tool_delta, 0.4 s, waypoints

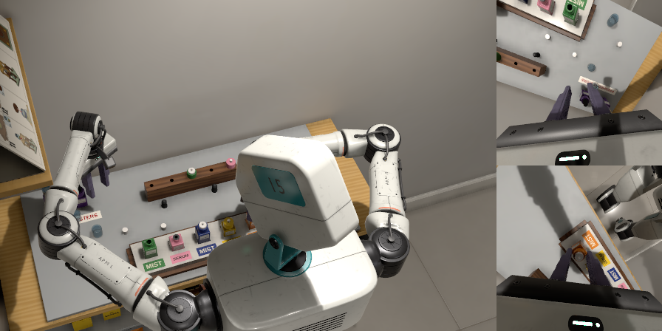R 125 1625 1053, 0 100 0, -40 0 -92, 37. L -300 1569 1075, 0 100 0, -64 0 -77, 41. Base. Camera 1728, 5 80 60, 100 -7 0

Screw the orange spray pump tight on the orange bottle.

R500500500500500455479 L500500500 B500500500
